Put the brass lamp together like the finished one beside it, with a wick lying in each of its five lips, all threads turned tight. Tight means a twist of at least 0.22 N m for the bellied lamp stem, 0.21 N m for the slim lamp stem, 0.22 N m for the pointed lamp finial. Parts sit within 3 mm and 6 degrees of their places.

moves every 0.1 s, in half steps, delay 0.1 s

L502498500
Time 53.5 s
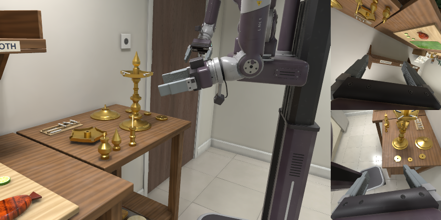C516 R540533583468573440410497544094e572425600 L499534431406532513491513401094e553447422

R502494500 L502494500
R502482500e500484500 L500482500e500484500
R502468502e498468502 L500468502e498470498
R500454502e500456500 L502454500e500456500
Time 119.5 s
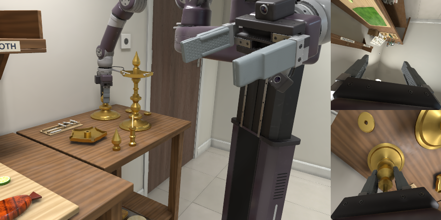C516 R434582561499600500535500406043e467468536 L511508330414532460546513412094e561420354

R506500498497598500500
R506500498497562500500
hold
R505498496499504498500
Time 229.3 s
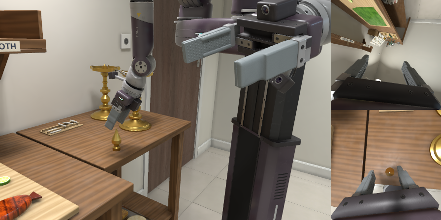C516 R460576466458590515534500594063e487455459 L511508330414532460546513412094e562420349

R500540510
R500554513
R501556514
R498554511
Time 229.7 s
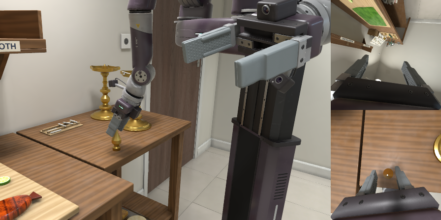C516 R460585468458590515535500594051e486462459 L511508330414532460546513412094e562420349

R499548506e492550496 Le502500499
R500538503
R501526502
hold
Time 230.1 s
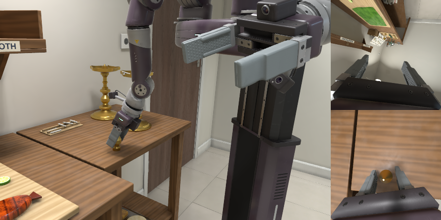C516 R460595469458590515535500594051e484473459 L511508329414532460546513412094e562420349

R501502502
hold
hold
R501500502500500500460
R501500502500500500460
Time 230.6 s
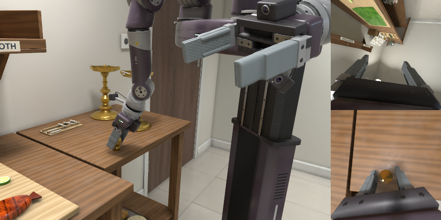C516 R460596469458590515534500594051e484474460 L511508330414532460546513412094e562420349

R500498503500500500460
R500498503500500500490
R500498503500500500490
R501498502500500500490
hold
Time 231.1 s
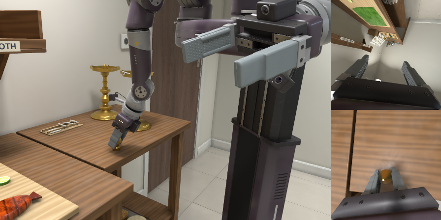C516 R460596469458590515534500594033e484474459 L511508330414532460546513412094e562420349

hold
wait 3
R500470503498502501500
R499440506
R492418516500506500500
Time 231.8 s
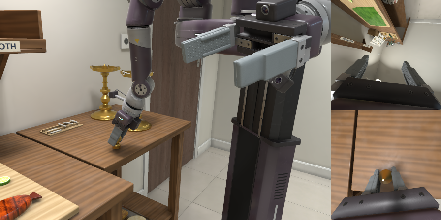C516 R460592469458590515535501594033e484472460 L511508329414532460546513412094e562420349

R483406531502510499500
R471406547502514499500e472408536 Le498500501
R463412561500514500500
R457422568500514500500
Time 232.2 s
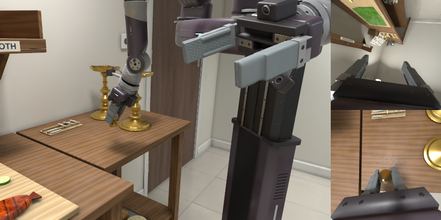C516 R455573476460590518542500591033e482454465 L511508330414532460546513412094e562420349

R454430575502514499500
R451436580503514500500
R452440582503514500500
R454440585501514502500
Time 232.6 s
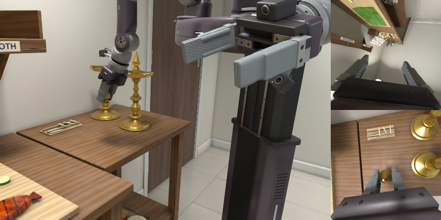C516 R446559491462590521550501587033e477439479 L511508330414532460546513412094e562420349

R460440589501514502500
R466440591503512500500
R473440593502512499500
R480440596500514500500
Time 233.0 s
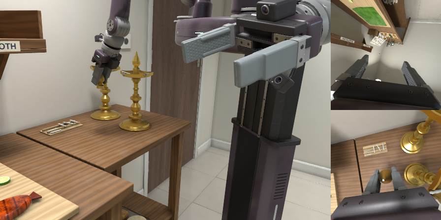C516 R438547508464590525557500582033e476429492 L511508330414532460546513412094e562420349

R487440598501514502500
R496442596503514500500
R501442597503514500500
R507444598503514500500
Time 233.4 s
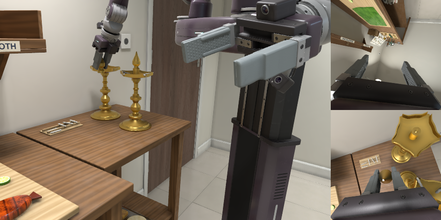C516 R436535528467590528565501576033e478419504 L511508330414532460546513412094e562420349

R511446600503514500500
R511454603503512500500
R509466601501512502500
R508494577501510502500
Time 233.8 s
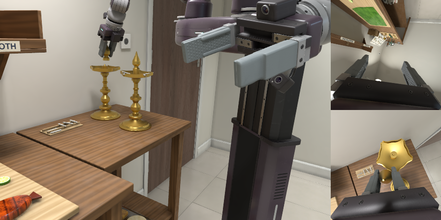C516 R437526546469590531571500571033e482411514 L511508330414532460546513412094e562420349

R506518548502508499500
R503518520
R502506506
hold
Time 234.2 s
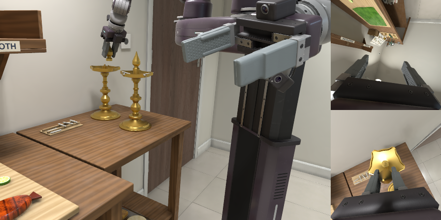C516 R438528557471590533575500567033e482413521 L511507330414532460546513412094e562420349

hold
hold
hold
hold
R490500510
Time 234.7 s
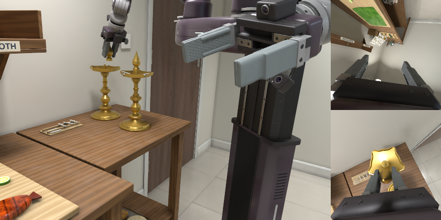C516 R439528557471590533575500567033e482414521 L511508330414532460546513412094e562420349

R481500517
R477502523
R477504523
R482508519
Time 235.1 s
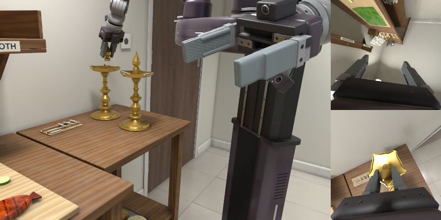C516 R435529560471590533575500566033e479415523 L511508330414532460546513412094e562420349

R487510513
R493512508
R498512504
R500512503
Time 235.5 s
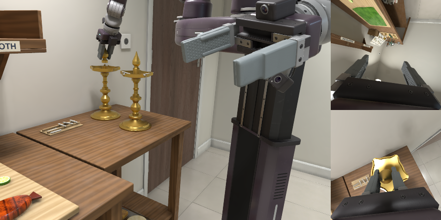C516 R432531563471590533575500567033e476417525 L511507330414532460546513412094e562420349

R500512500
hold
hold
hold
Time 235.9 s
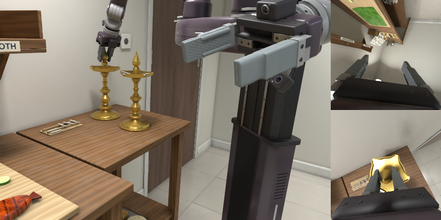C516 R432534563471590533575500567033e476420526 L511508330414532460546513412094e562420349

hold
hold
R500498500
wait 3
R500500500500500500515
hold
hold
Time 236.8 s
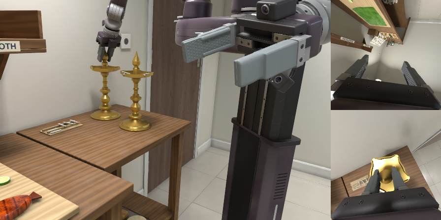C516 R432534563471590533575500567047e476420526 L511507330414532460546513412094e562420349

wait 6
R500498500
R500498500498500501500
hold
hold
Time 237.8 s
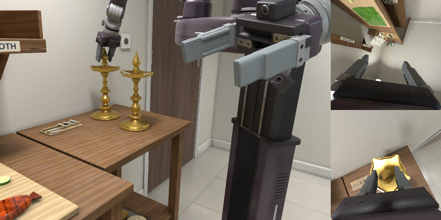C516 R432534563471590533575500567048e476420526 L511508330414532460546513412094e562420349

hold
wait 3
R502502499494500495500e498500504
R502504499486502488500
R502504499479504483500
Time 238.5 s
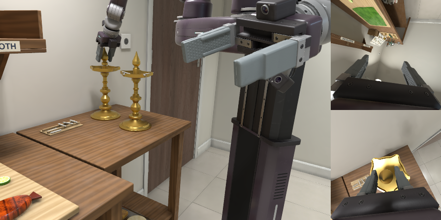C516 R432534563472591531575500566048e476420526 L511508330414532460546513412094e562420349

R506508498476506478500e455484537
R506508498471508475500
R504508489463510471500
R502508473453508471500
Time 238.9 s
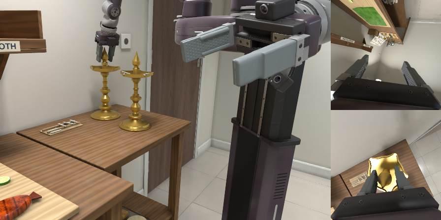C516 R433534565483595525577497563048e469417532 L511507330414532460546513412094e562420349

R497508467449506476500
R493504480466504491500
R498498497489502498500
hold
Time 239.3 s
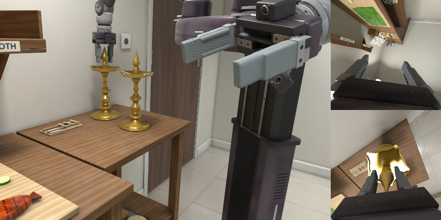C516 R434536561499600501580500560048e467422536 L511508330414532460546513412094e562420349

hold
Re508510497
Re505510496
R500500503
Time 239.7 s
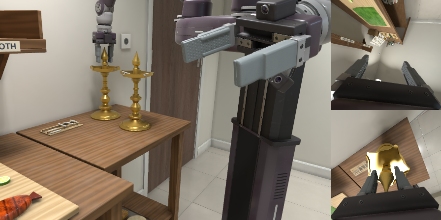C516 R434536561499600500581501559048e467421536 L511508330414532460546513412094e562420349

hold
hold
hold
hold
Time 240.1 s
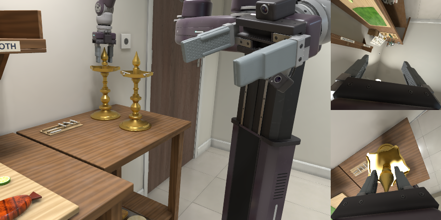C516 R433536562499600500581501559048e467422536 L511507330414532460546513412094e562420349

hold
R503498500
R504498499
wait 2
R504498499499500498483
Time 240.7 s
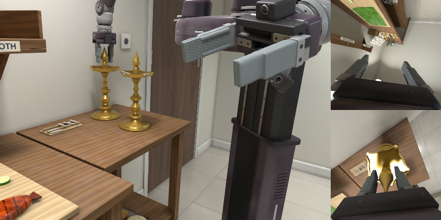C516 R434536562499600500581501559048e467421536 L511507330414532460546513412094e562420349

R507498500499508498500
R506498501500544500500
R506500501500584500500
R506500501498606501500
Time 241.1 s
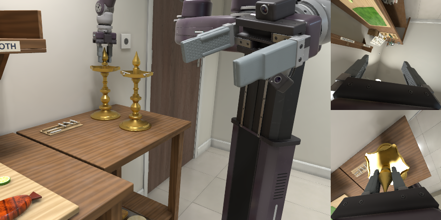C516 R434536561500600500587501549034e467421536 L511508330414532460546513412094e562420349

R506500501497612500497
R506500501497612500500
R506500501497612500500
R506500501497612500500
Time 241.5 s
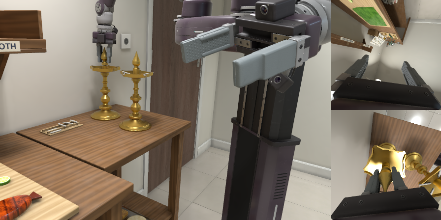C516 R434536561499600500599501484034e467421536 L511508330414532460546513412094e562420349

R507500500497612500500
R507500500497612500500
R507500500497612500500
R507500500497612500500
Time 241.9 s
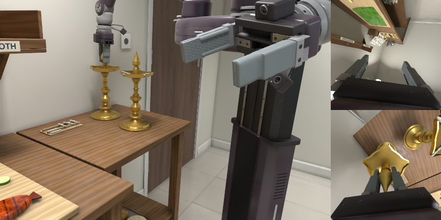C516 R434536562499600500557501418034e467421536 L511508330414532460546513412094e562420349

R509500498497612500500
R509500498497612500500
R509500498496612501500
R508500497496612501500
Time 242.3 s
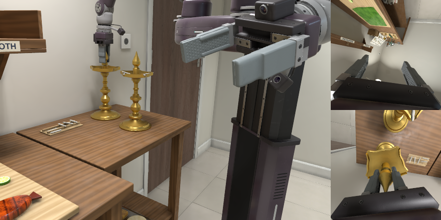C516 R434536562499600501471501404034e467421536 L511508330414532460546513412094e562420349

R508500497494612499500
R508498497496612498500
R508498497497612500500
R506498498498612501500
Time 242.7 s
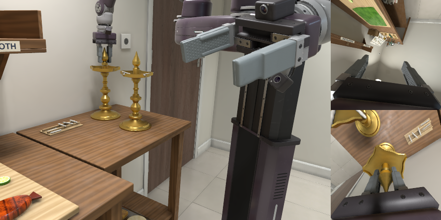C516 R434536562500600500411500454034e467422536 L511507330414532460546513412094e562420349

R506498498498610501500
R506498498498612501500
R506498498497612500500
R506498498497612500500
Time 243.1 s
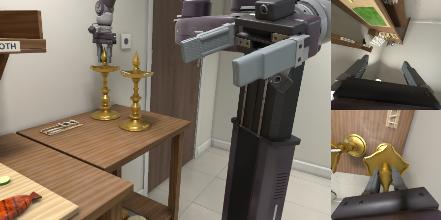C516 R434536562500600500405500532034e467422536 L511507330414532460546513412094e562420349

R506498498498612501500
R506500498498612501500
R506500498498604501500
R506498498497568500500
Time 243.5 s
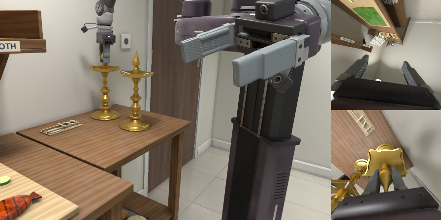C516 R434536562499600500457500590034e467422536 L511507330414532460546513412094e562420349

hold
hold
hold
R504500499500484500512
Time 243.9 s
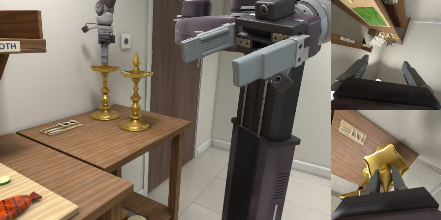C516 R434536562499600500485500599034e467422536 L511508330414532460546513412094e562420349

R504500499500464500500
R504498499502434499500
R502498499503408500500
R502498499503396500500
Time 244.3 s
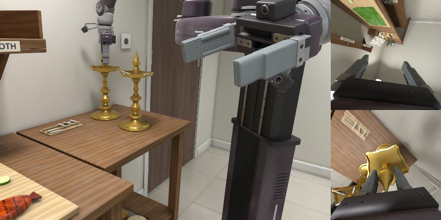C516 R435536562500600500461500592046e467422536 L511507330414532460546513412094e562420349

R502498499502394499500
R502498499502392499500
R500500500500392500500
R501498502500392500500
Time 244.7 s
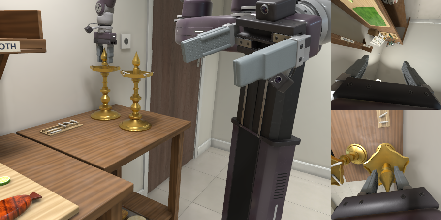C516 R435536562500600500412500548046e467422536 L511508330414532460546513412094e562420349

R503498500503394500500
R500498500503394500500
R502500499502392499500
R502500499502392499500
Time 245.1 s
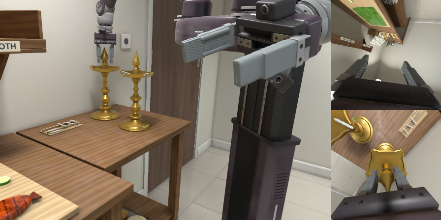C516 R434536562499600500407499463046e468422536 L511507330414532460546513412094e562420349

R502498499503392500500
R500498500503394500500
R503498500502394499500
R503498500502392499500
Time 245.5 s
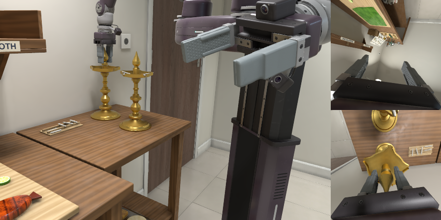C516 R434536561499600500460500409046e468422536 L511507330414532460546513412094e562420349

R501498502500394500500
R500498500501394502500
R502498499503394500500
R502498499503392500500
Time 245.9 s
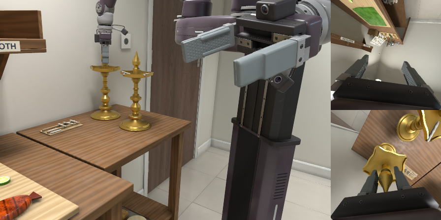C516 R434536562500600499526499403046e468422536 L511508330414532460546513412094e562420349

R500498500503392500500
R501500502503392500500
R501500502503394500500
R502498499502394499500
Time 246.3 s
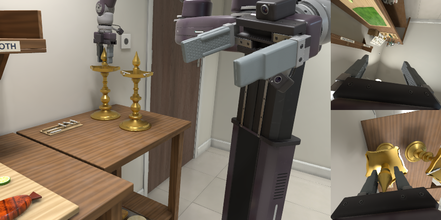C516 R434536562499600500586500450046e468422536 L511508330414532460546513412094e562420349

R502498499502394499500
R502498499503392500500
R502500499501404502485
R502498499500454500500
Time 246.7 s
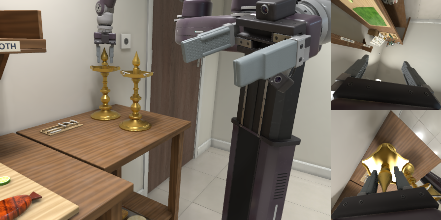C516 R434536562500600500597500524046e468422536 L511507330414532460546513412094e562420349

R503498500500512500500
R504498502500562500500
R504498502497592500500
R506498501497606500500
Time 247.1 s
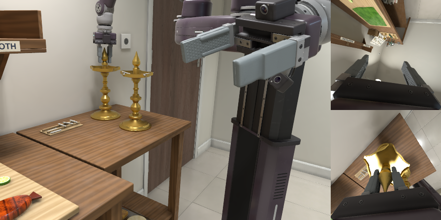C516 R434536561500600500593500536034e468422536 L511508330414532460546513412094e562420349

R506500501498608501500
R506500501498608501500
R506500501497608500500
R506498501497610500500
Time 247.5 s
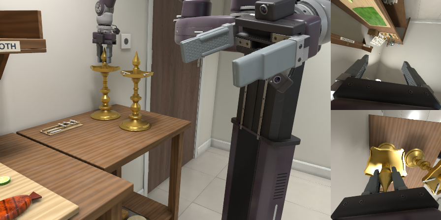C516 R434536561499600500592501462034e468422536 L511508330414532460546513412094e563420349

R507500500497610500500
R507500500497610500500
R507500500497610500500
R509500498497608500500
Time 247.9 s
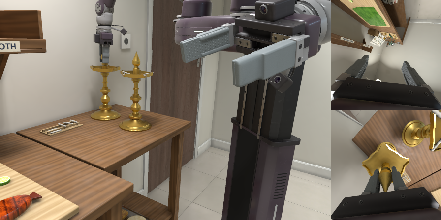C516 R434536562499600500548501412034e468422536 L511508330414532460546513412094e563420349

R509500498497608500500
R509498498497608500500
R509498498497610500500
R506498498497610500500
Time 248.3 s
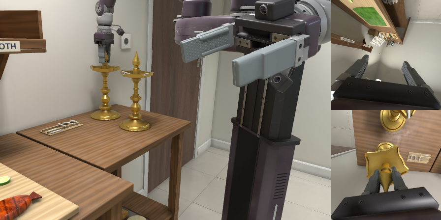C516 R434536562499600500463500407034e468422536 L511508330414532460546513412094e563420349

R506498498496610501500
R506498498496608501500
R504498499497608500500
R504498499497608500500
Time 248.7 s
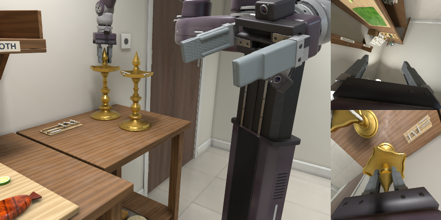C516 R434536562499600500413500451034e468422536 L511508330414532460546513412094e562420349

R506498501498610501500
R506498501498610501500
R506498501498610501500
R507498500498608501500
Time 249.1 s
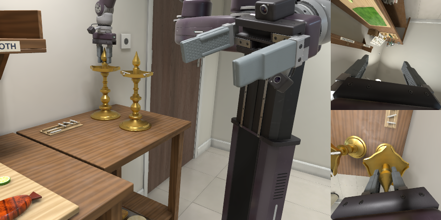C516 R434536562500600500407500536034e468423536 L511508330414532460546513412094e562420349

R507498500497608500500
R507498500497608500500
R507498500498602501500
R506498498498566501500
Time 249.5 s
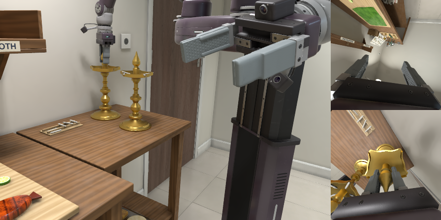C516 R434536562500600500458500591034e468423536 L511507330414532460546513412094e563420349

R506498498499526498500
hold
R504498499500502500500
hold
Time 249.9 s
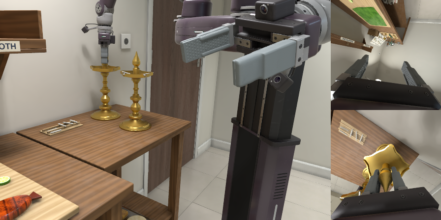C516 R434536562500600500486500599033e468423536 L511508330414532460546513412094e562420349

hold
R504498499500484500512
R504498499500462500500
R504498499502432499500
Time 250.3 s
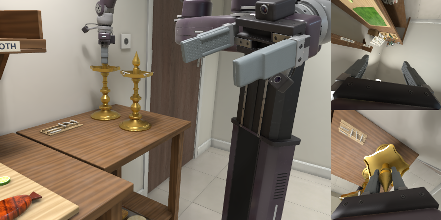C516 R434536562499600500485500599033e468423536 L511508330414532460546513412094e562420349

R502498499502408499500
R502498499503396500500
R500498500501394502500
R500498500502394499500
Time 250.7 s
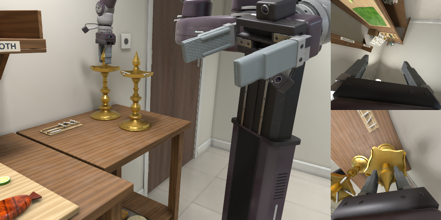C516 R435536562500600500430500571045e468423536 L511508330414532460546513412094e562420349

R500500500502394499500
R502500499502392499500
R503498500501392502500
R503498500501392502500
